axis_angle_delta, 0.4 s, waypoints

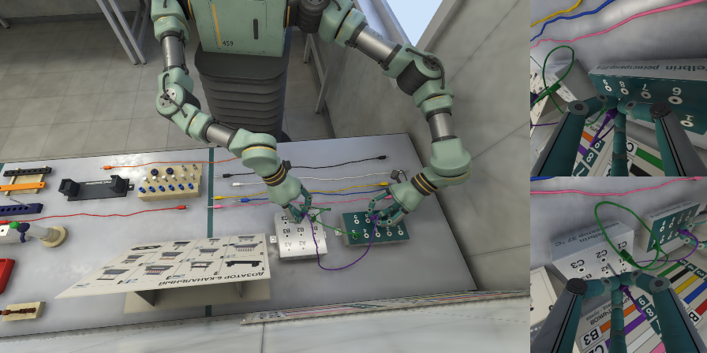R 609 238 132, 32 51 -79, 38 70 61, 3, tips 0 -6 141, 11 3 143, -10 3 143. L 575 469 79, 37 -50 -79, -35 71 -61, 3, tips 0 6 141, 11 -3 143, -11 -4 143. Base. Camera 824 165 777, -45 -6 -89, -11 99 0

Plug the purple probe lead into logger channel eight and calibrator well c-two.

right position: 0.0 -0.1 -0.3; rotation: 0.18 -0.96 -0.22 0.3; gripper: 0.8; thumb: 0.0 0.3 -0.1; index: -2.9 -0.6 -2.1; middle: 2.6 -0.6 -1.7
left position: 0.0 0.0 0.0; gripper: 0.9; thumb: 0.0 -0.3 -0.1; index: -3.0 0.6 -2.2; middle: 2.6 0.7 -1.8
base: 0.0 0.0 0.0
